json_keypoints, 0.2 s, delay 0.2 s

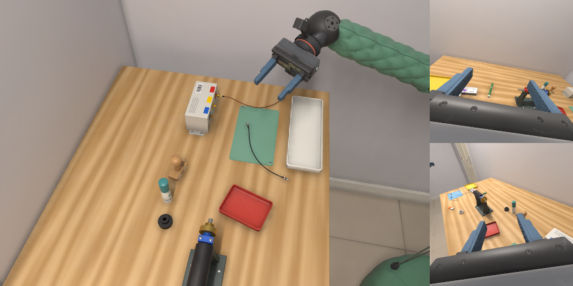R 716 -365 250, 66 69 -30, 74 -66 10, 62. L 758 340 322, 93 -32 -17, -32 -95 3, 110. Camera 835 228 823, 2 -60 -80, -100 -1 -1
{"right": {"points": [637.0, -447.8, 286.5, 685.5, -337.8, 246.4, 746.1, -391.9, 254.3]}, "left": {"points": [646.4, 378.5, 342.5, 737.2, 278.3, 323.9, 779.1, 401.3, 319.9]}}

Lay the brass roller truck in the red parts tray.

{"right": {"points": [693.3, -372.4, 254.8, 728.4, -265.1, 197.1, 795.4, -305.7, 220.0]}, "left": {"points": [646.3, 378.7, 342.4, 737.0, 278.4, 323.8, 779.0, 401.4, 320.0]}}
